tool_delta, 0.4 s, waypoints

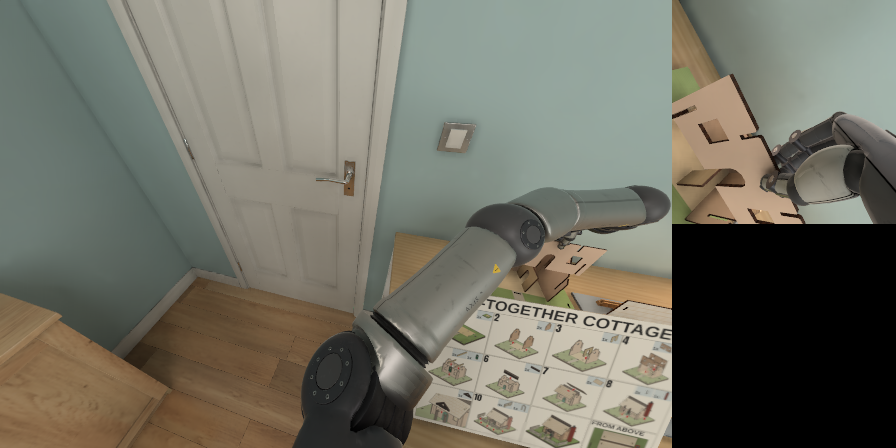R 564 402 402, 24 97 -7, 19 2 98, 0, tips 12 33 105, 20 46 105, 4 44 106, -9 36 47. Base. Head -75 40. Camera 631, 0 64 76, 100 0 0

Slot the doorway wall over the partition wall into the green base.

R502500508500501499501t500514495i500494498m500491495r500500500 B500500500 E501500
